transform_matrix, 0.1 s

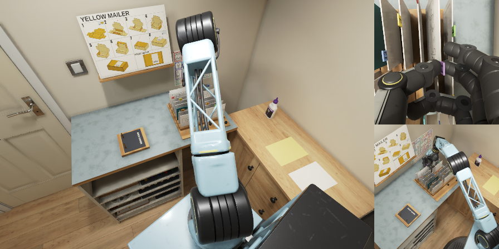R 736 -461 177, 19 28 -94, 92 -39 7, 0, tips 0 -3 172, 30 19 178, 0 16 177, -30 -25 119. Camera 0 154 905, 51 -41 -76, -63 -78 0
matrix: 0.348 0.917 0.194 0.736 0.875 -0.392 0.284 -0.461 0.337 0.071 -0.939 0.177; gripper: 0.000; thumb: 0.000 -0.003 0.172; index: 0.030 0.019 0.178; middle: 0.000 0.016 0.177; ring: -0.030 -0.025 0.119

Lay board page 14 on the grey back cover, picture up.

matrix: 0.447 0.853 0.268 0.746 0.793 -0.517 0.322 -0.440 0.414 0.069 -0.908 0.193; thumb: 0.000 0.019 0.158; index: 0.030 0.018 0.178; middle: 0.000 -0.009 0.166
